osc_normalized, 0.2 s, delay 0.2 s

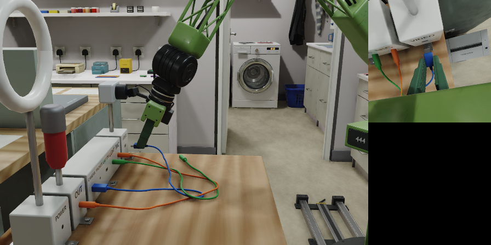R 894 -204 34, 34 -22 -91, -54 -84 0, 17. Camera 1234 729 369, -44 -86 -26, -89 46 -1

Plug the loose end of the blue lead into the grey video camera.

[0.000, -0.002, 0.000, 0.000, 0.000, 0.000, 1.00]
